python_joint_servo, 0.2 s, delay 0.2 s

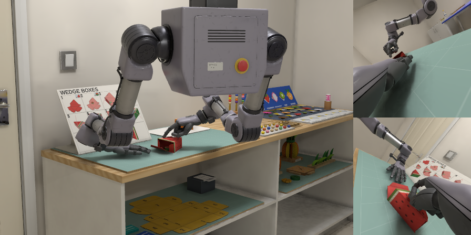R joints 19 1 91 55 -84 -62, 546 -103 850, 14 35 -93, 33 86 38, 0, tips 32 78 95, 26 110 122, 5 41 64, -11 37 59, -27 36 54. L joints 25 5 68 64 -93 -88, 507 130 768, 0 -38 -93, 0 93 -38, 30, tips 56 -104 74, 30 -143 97, 5 -153 102, -20 -144 98, -44 -122 85. Torso joints 453. Base. Camera -1327 659 1297, 91 -37 -17, -37 -93 0
right.servo_j([0.332, 0.019, 1.592, 0.955, -1.458, -1.078])
right.gripper.move(0.000)
right.move_thumb(0.032, 0.078, 0.095)
right.move_index(0.026, 0.110, 0.122)
right.move_middle(0.005, 0.041, 0.064)
right.move_ring(-0.011, 0.037, 0.059)
right.move_little(-0.027, 0.036, 0.054)
left.servo_j([0.430, 0.092, 1.193, 1.118, -1.627, -1.543])
left.gripper.move(0.030)
left.move_thumb(0.056, -0.104, 0.074)
left.move_index(0.030, -0.143, 0.097)
left.move_middle(0.005, -0.153, 0.102)
left.move_ring(-0.020, -0.144, 0.098)
left.move_little(-0.044, -0.122, 0.085)
torso.move(0.453)
base.move(0.000, 0.000, 0.000)

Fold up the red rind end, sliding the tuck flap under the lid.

right.servo_j([0.338, 0.076, 1.568, 1.012, -1.465, -1.102])
right.move_index(0.026, 0.110, 0.121)
left.servo_j([0.398, 0.010, 1.403, 0.971, -1.729, -1.340])
left.move_index(0.030, -0.142, 0.097)
left.move_middle(0.005, -0.154, 0.101)
left.move_ring(-0.020, -0.145, 0.097)
